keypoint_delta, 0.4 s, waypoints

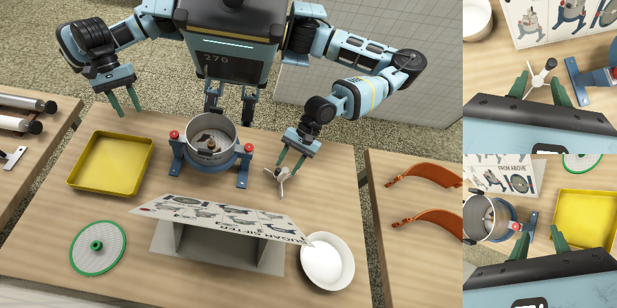R -269 558 480, 29 85 -44, -95 19 -26, 43. L 225 691 376, -33 80 -50, -81 3 59, 46. Base. Camera 803, 5 85 52, 100 -6 0

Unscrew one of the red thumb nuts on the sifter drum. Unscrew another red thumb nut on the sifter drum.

R557518473480517511492531597 L472452494532531550460501514 B500500500
